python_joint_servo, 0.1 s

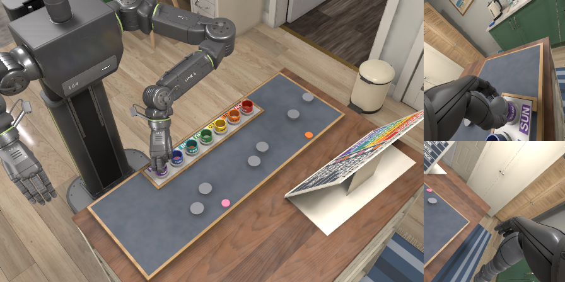R joints -7 120 25 115 101 -61 39, 472 -318 310, 0 0 -100, 100 0 0, 81, tips 13 -10 103, 18 89 104, 3 90 105, -11 90 102, -24 88 86. L joints 84 33 -93 118 54 -61 52, 463 -10 80, 0 0 -100, -75 66 0, 33, tips 13 -15 105, 20 -61 105, 5 -61 105, -8 -35 47, -18 -35 43. Torso joints 727. Camera 1142 -370 1106, -48 40 -78, 67 74 -3
right.servo_j([-0.126, 2.090, 0.440, 1.999, 1.768, -1.068, 0.682])
right.gripper.move(0.081)
right.move_thumb(0.013, -0.010, 0.103)
right.move_index(0.018, 0.089, 0.104)
right.move_middle(0.003, 0.090, 0.105)
right.move_ring(-0.011, 0.090, 0.102)
right.move_little(-0.024, 0.088, 0.086)
left.servo_j([1.473, 0.573, -1.626, 2.051, 0.951, -1.066, 0.903])
left.gripper.move(0.033)
left.move_thumb(0.013, -0.015, 0.105)
left.move_index(0.020, -0.061, 0.105)
left.move_middle(0.005, -0.061, 0.105)
left.move_ring(-0.008, -0.035, 0.047)
left.move_little(-0.018, -0.035, 0.043)
torso.move(0.727)

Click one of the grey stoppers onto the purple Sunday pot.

left.servo_j([1.470, 0.573, -1.628, 2.047, 0.950, -1.062, 0.899])
left.gripper.move(0.018)
left.move_thumb(0.014, -0.034, 0.101)
left.move_index(0.019, -0.052, 0.103)
left.move_middle(0.005, -0.052, 0.102)
left.move_ring(-0.009, -0.036, 0.047)
